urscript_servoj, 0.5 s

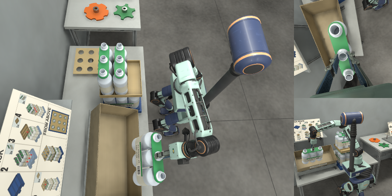R joints -27 30 71 87 -53 87 12, 260 469 1079, 42 1 -91, -91 0 -42, 31. Torso joints 268. Base. Camera 411 549 1941, -10 -40 -91, -99 6 9
servoj([-0.4771, 0.5297, 1.2416, 1.5258, -0.9320, 1.5163, 0.2031])
rq_move(197)
set_torso([0.268])
set_base([0.000, 0.000, 0.0000])

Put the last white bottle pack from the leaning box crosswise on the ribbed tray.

servoj([0.1742, 0.3446, 1.6059, 1.6111, -0.6320, 1.5093, -0.1160])
rq_move(255)
set_base([0.000, 0.000, 0.0001])
